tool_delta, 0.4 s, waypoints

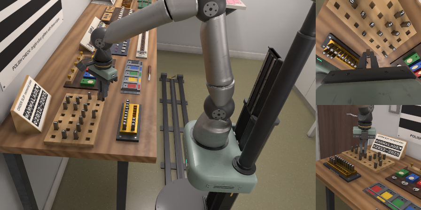R -149 584 814, -1 100 0, -77 0 64, 11. Base. Camera 687, 7 60 79, 99 -11 0

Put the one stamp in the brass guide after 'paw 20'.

R476409500501500446489 B500500500
